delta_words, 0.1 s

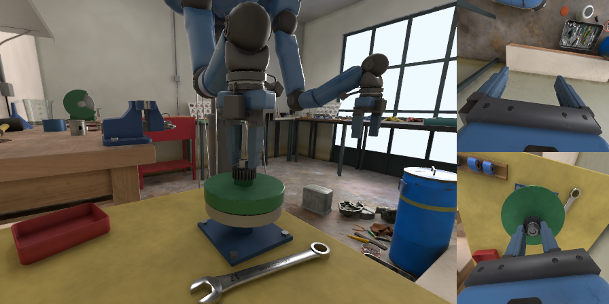R 30 94 386, -1 100 0, 80 1 -60, 32. L 477 86 732, 0 100 0, 88 0 48, 94. Base. Camera 248, 0 20 98, 100 -1 0

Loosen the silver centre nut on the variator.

R right 0 cw 26 L right 0
